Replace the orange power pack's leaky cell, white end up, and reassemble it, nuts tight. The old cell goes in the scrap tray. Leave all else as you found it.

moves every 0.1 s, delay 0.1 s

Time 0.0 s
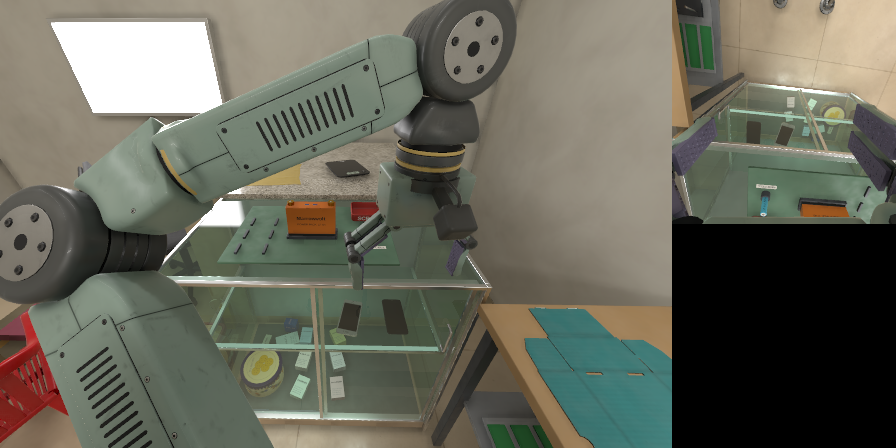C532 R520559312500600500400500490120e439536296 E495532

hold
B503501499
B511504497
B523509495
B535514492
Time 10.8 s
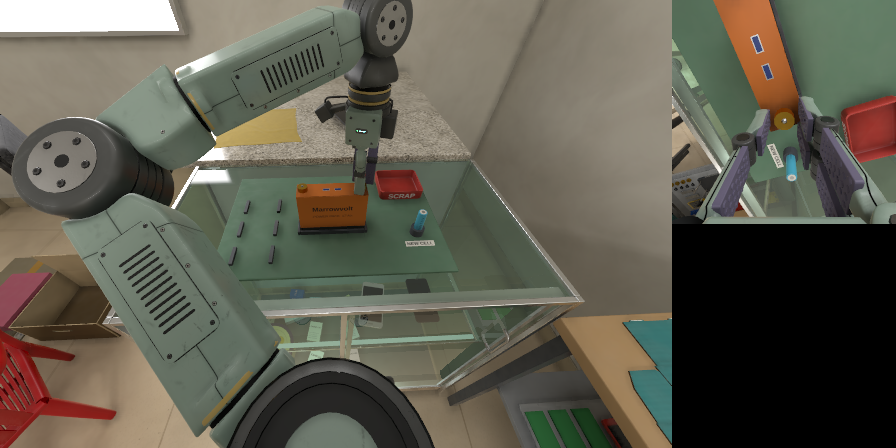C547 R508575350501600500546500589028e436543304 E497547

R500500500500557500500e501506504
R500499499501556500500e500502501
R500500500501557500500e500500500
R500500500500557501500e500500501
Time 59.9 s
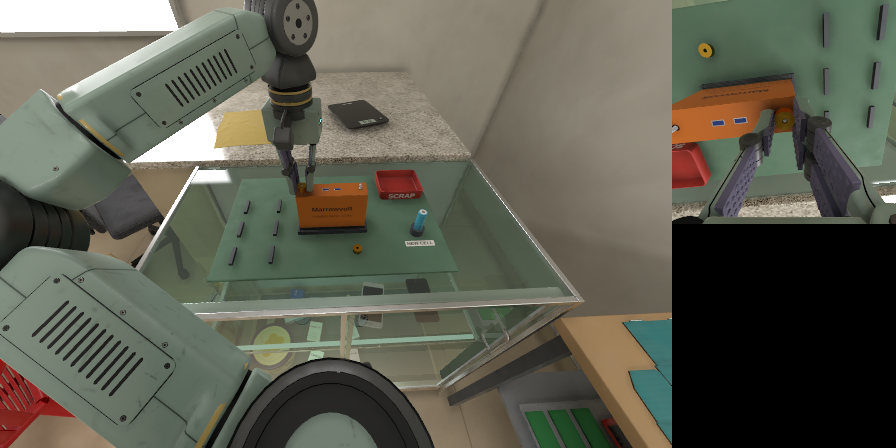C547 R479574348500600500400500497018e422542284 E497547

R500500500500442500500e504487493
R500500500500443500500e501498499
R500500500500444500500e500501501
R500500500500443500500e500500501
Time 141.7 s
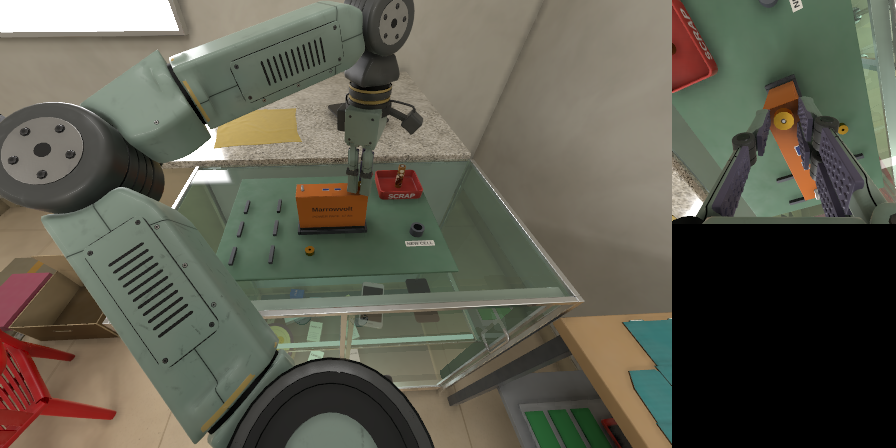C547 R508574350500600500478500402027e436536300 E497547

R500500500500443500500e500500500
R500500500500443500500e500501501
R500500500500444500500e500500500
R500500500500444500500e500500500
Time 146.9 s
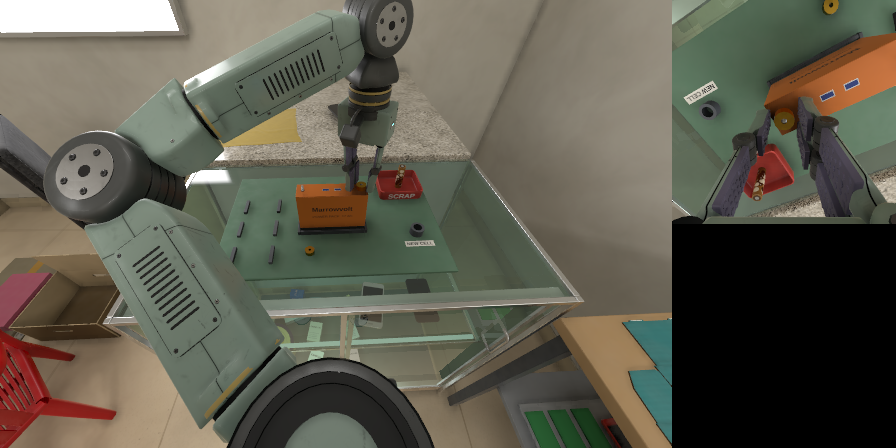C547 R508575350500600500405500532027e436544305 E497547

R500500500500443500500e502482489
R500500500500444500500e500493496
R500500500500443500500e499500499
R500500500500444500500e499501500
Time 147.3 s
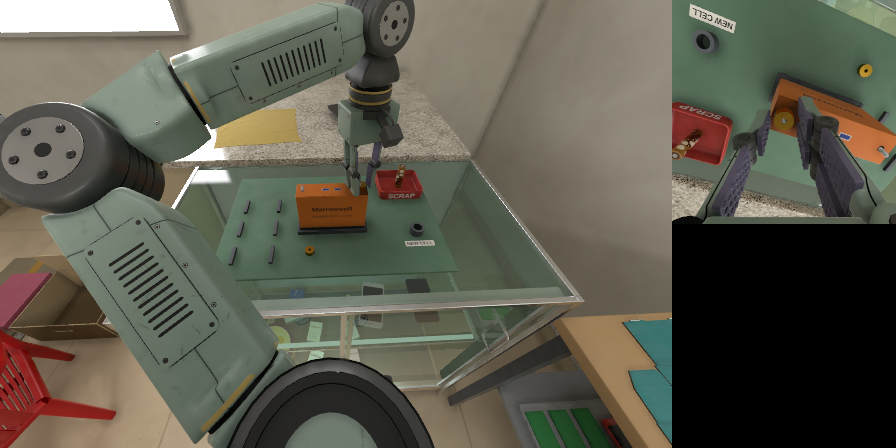C547 R508575350500600500413500451027e437536300 E497547

R500500500500444500500e500501500
R500500500500443500500e499501500
R500500500500444500500e499501500
R500500500500443500500e500500500
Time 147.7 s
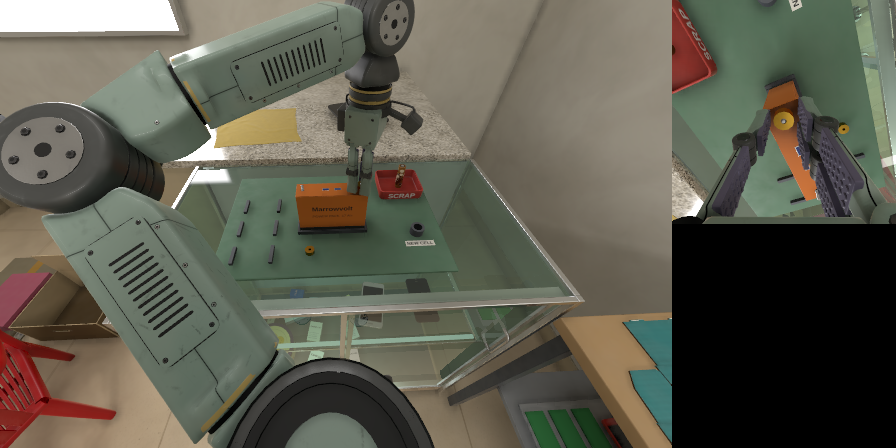C547 R508575350500600500477500403027e437536300 E497547

R500500500500443500500e500500500
R500500500500443500500e500500500
R500500500500442500500e500500500
R500500500500442500500e500501500
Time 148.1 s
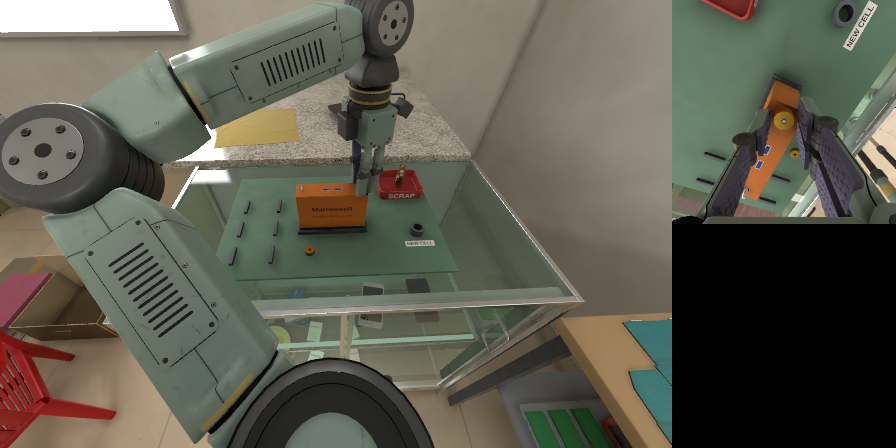C547 R508575350500600500556500417027e436536300 E497547

R500500500500444500500e500501500
R500500500500444500500e500500500
R500500500500443500500e500500500
R500500500500443500500e500500501
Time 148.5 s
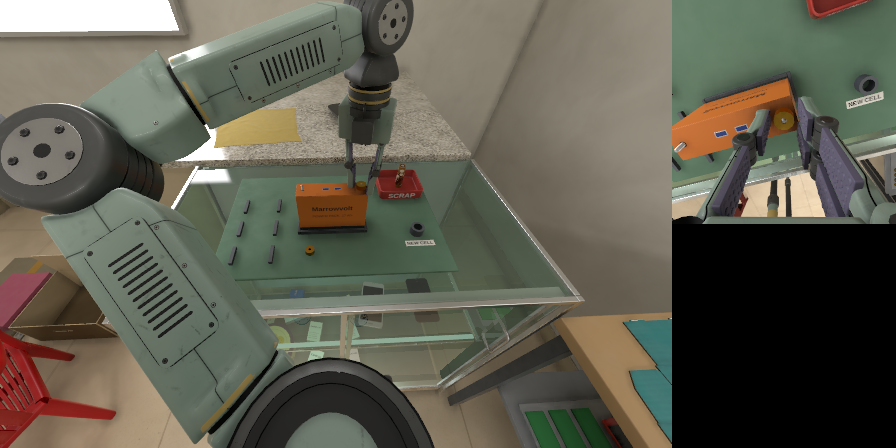C547 R508574350500600500599500486027e436536300 E497547

R500500500500443500500e500500500
R500500500500443500500e500500500
R500500500500443500500e500500500
R500500500500443500500e501496498
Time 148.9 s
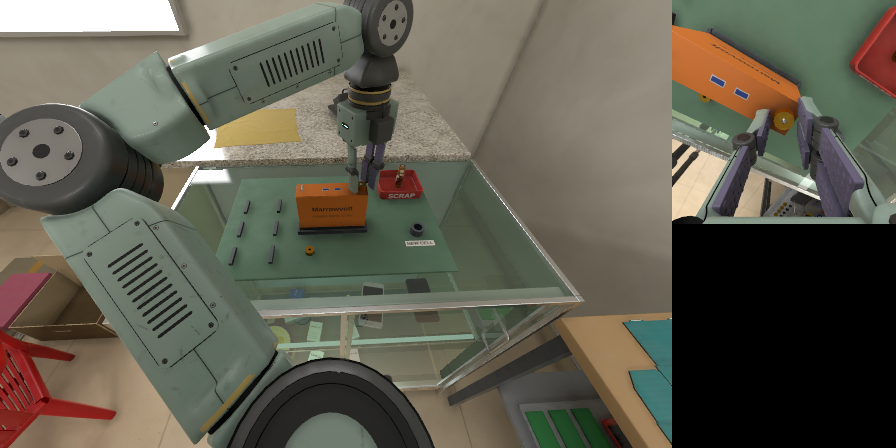C547 R508575350500600500577500564027e436536300 E497547

R500500500500443500488e501498500
R500500500500443500500e502493496
R500500500500450500500
R500500499500490500500
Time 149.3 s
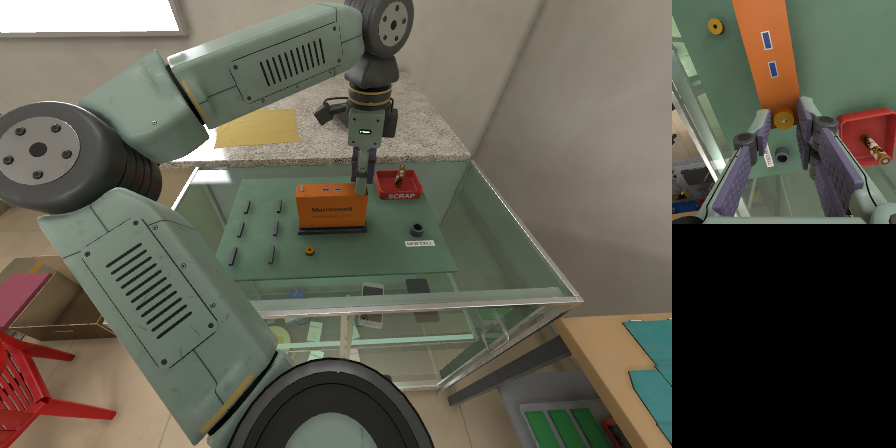C547 R509575350500600500504500600024e437535299 E497547

R500499500500531500500
R500499500500553500500e497527518
R500499500500557500500
R500500500500557500500
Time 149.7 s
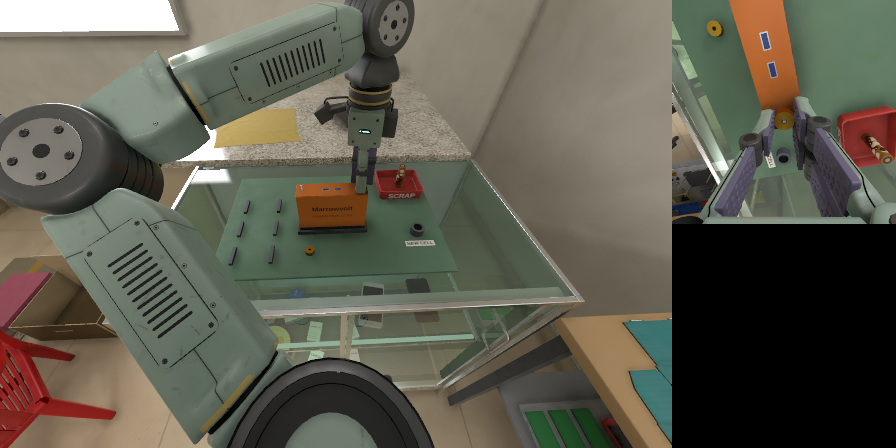C547 R508575350500600500537500593018e436541303 E497547

R500499500500557500500e501512509
R500499500500558500500e500506504
R500499500500557500500e500501501
R500499500500557500500e501499500
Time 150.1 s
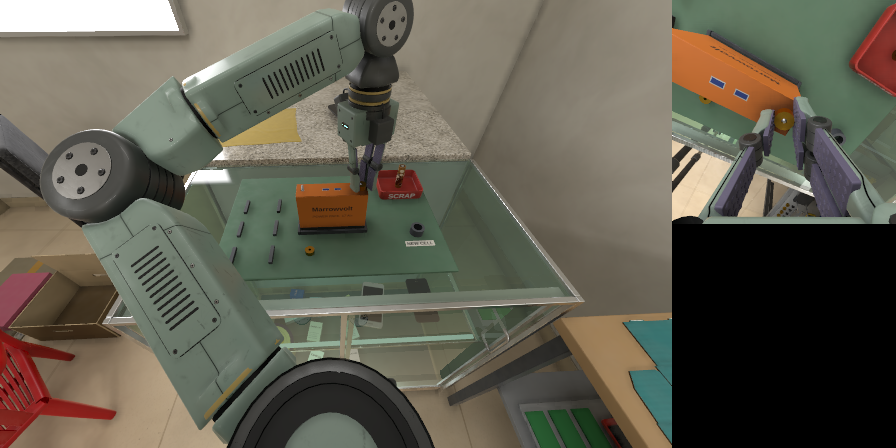C547 R508575350500600500589500545018e436545305 E497547

R500499500500556500500e501501501
R500499499500557500500e500499499
R500499499500557500500e500501501
R500499500500556500500e500499500
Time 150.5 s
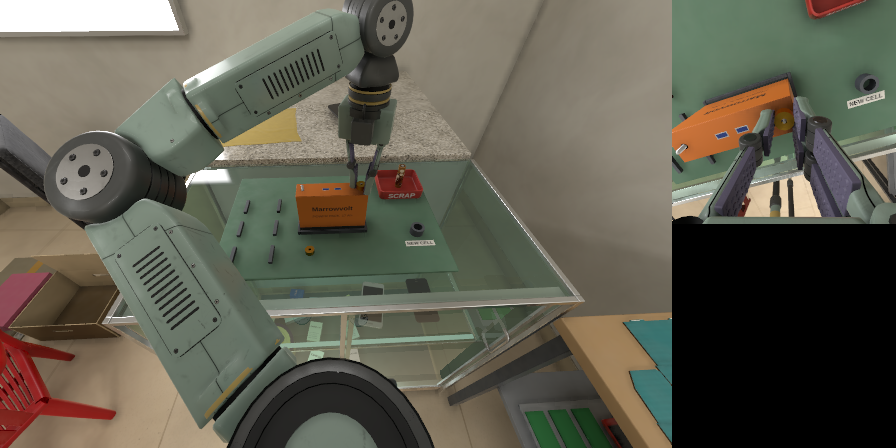C547 R508575350500600500593500464018e436545305 E497547

R500500500500557500500e501495498
R500499500500557500500e501497499
R500499500500558500500e501499500
R500500500500557500500e501499500
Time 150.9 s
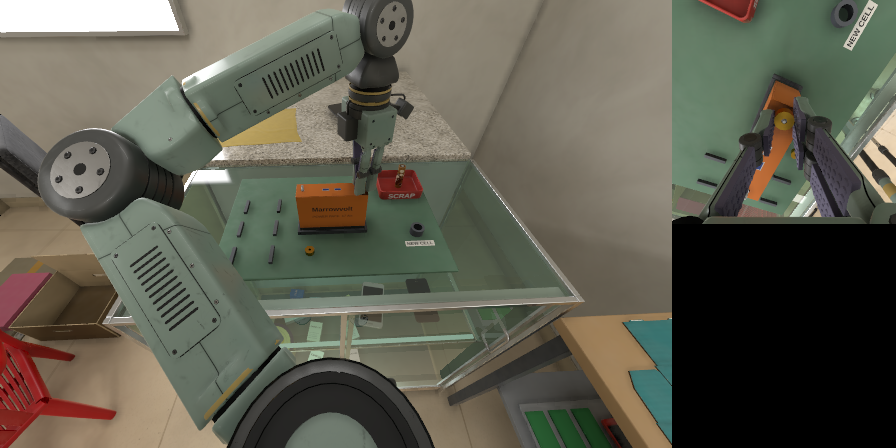C547 R508575350500600500537500407018e436544305 E497547

R500499499500557500500e501500501
R500499499500557500500e500499500
R500500500500557500500e501501502
R500500500500556500500e501501501
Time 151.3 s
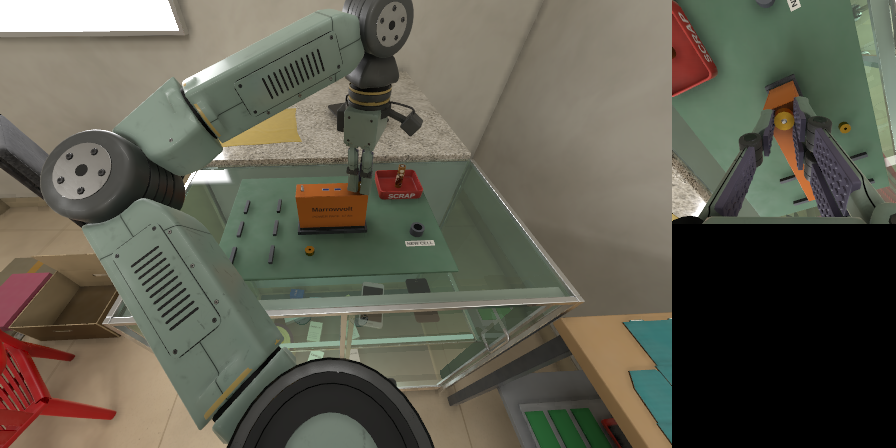C547 R508575350500600500455500411018e436544305 E497547

R500499500500557500500e501499500
R500499500500557500500e500501501
R500500500500558500500e500499500
R500500500500557500500e500502501
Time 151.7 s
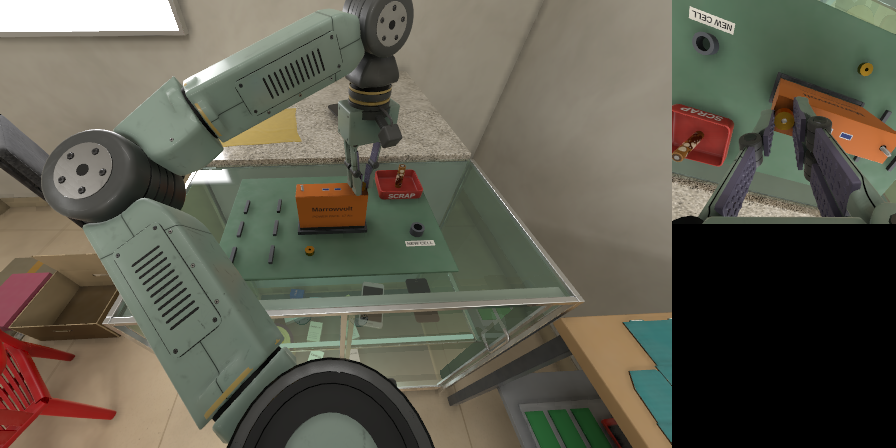C547 R508575350500600500404500472018e436545306 E497547

R500499500500557500500e500500500
R500499500500557500500
R500499500501553500500e501515509
R500500500501535500500
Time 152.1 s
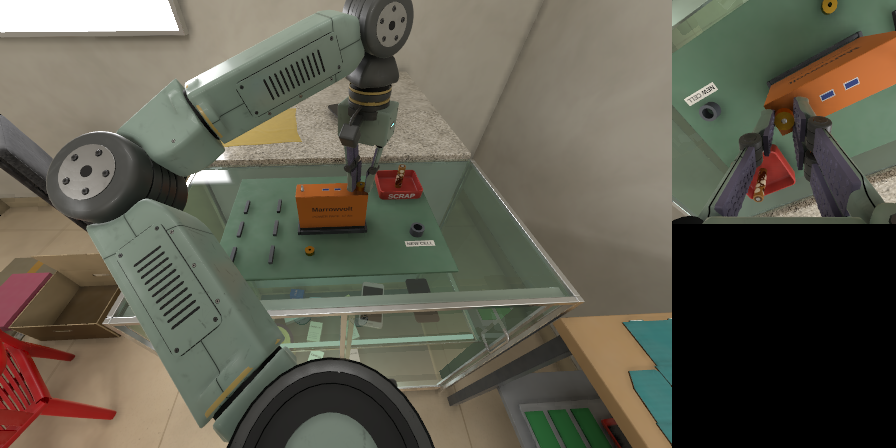C547 R508575350500600500414500552018e436547307 E497547

R500499500500513500500
hold
hold
hold
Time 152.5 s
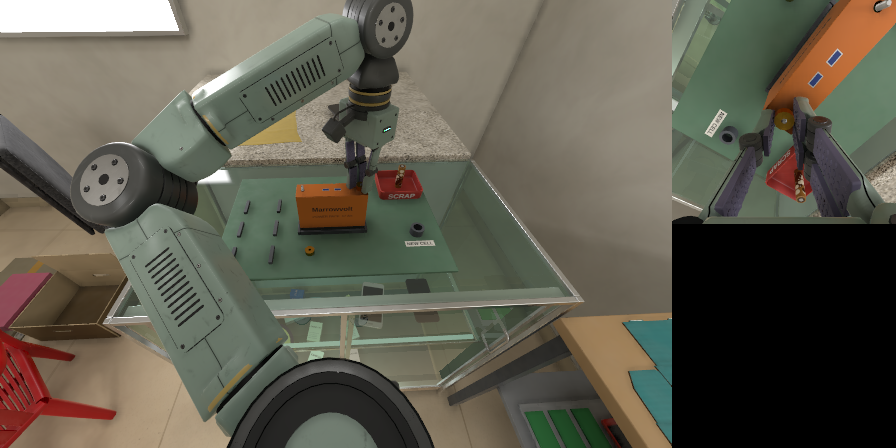C547 R508575350500600500434500575018e436550309 E497547

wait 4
R500498499500478500510
R500498499500457500509
R500499500500447500500
R500500500500448500500e500475484
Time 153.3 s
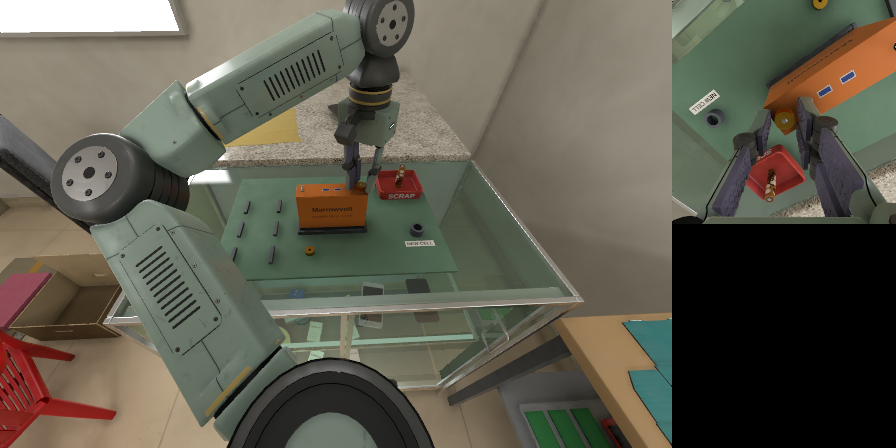C547 R508575350500600500410500544027e436546307 E497547

R500501500500446500500
R500500500500447500500
R500500500500447500500e500492494
R500500500500448499500e499504502
